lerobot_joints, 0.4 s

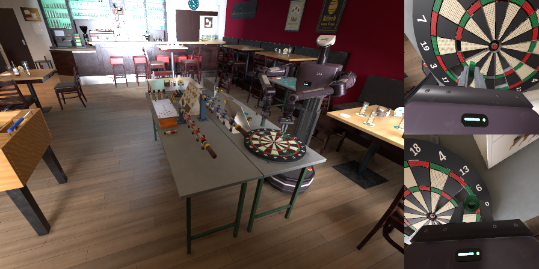R joints 88 37 -107 88 -71 -1 14, 509 -191 122, 0 0 -100, -79 -61 0, 35. L joints 89 5 -109 72 -71 4 20, 510 -5 122, 0 0 -100, 67 -74 0, 13. Torso joints 783. Base. Camera 1967 480 852, -62 -60 -50, -71 71 2
{"right_j1.pos": 88.2, "right_j2.pos": 37.3, "right_j3.pos": -107.4, "right_j4.pos": 88.4, "right_j5.pos": -71.3, "right_j6.pos": -1.4, "right_j7.pos": 13.7, "right_grip.pos": 32, "left_j1.pos": 88.6, "left_j2.pos": 4.9, "left_j3.pos": -109.5, "left_j4.pos": 71.7, "left_j5.pos": -70.6, "left_j6.pos": 4.4, "left_j7.pos": 20.2, "left_grip.pos": 12, "t1.pos": 782.7, "forward.pos": 0.0, "left.pos": 0.0, "turn_left.pos": 0.0}

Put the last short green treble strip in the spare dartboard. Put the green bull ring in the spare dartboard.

{"right_j1.pos": 88.2, "right_j2.pos": 37.5, "right_j3.pos": -107.4, "right_j4.pos": 88.4, "right_j5.pos": -71.2, "right_j6.pos": -1.3, "right_j7.pos": 13.6, "right_grip.pos": 0, "left_j1.pos": 88.6, "left_j2.pos": 4.6, "left_j3.pos": -109.6, "left_j4.pos": 71.4, "left_j5.pos": -70.7, "left_j6.pos": 4.5, "left_j7.pos": 20.1, "left_grip.pos": 0, "t1.pos": 782.7, "forward.pos": -0.1, "left.pos": 16.6, "turn_left.pos": 4.3}
